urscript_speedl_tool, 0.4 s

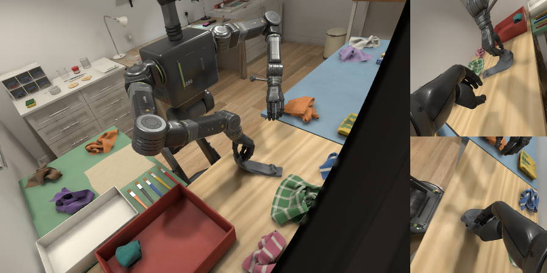R 20 737 720, -27 95 -16, 83 31 46, 1, tips 17 41 123, 21 58 126, 4 56 125, -13 51 122, -27 52 109. L 193 686 899, -7 94 -34, 19 34 92, 23, tips 15 -28 125, 21 -66 125, 4 -66 125, -13 -67 121, -28 -69 109. Base. Camera 1619, -11 64 76, 99 17 0

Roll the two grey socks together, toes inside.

speedl(in_tool([-0.002, -0.014, -0.010, 0.37, -0.01, -0.04]), a=5) # right
rq_move(255) # right
set_thumb([0.000, 0.006, -0.003]) # right
set_index([0.000, 0.000, 0.000]) # right
set_middle([0.000, 0.000, 0.000]) # right
set_ring([0.000, 0.000, 0.000]) # right
set_little([0.000, 0.000, 0.000]) # right
speedl(in_tool([0.000, -0.001, 0.000, 0.00, 0.00, 0.00]), a=5) # left
rq_move(192) # left
set_thumb([0.000, 0.000, 0.000]) # left
set_index([0.000, 0.000, 0.000]) # left
set_middle([0.000, 0.000, 0.000]) # left
set_ring([0.000, 0.000, 0.000]) # left
set_little([0.000, 0.000, 0.000]) # left
set_base([0.000, 0.000, 0.000])
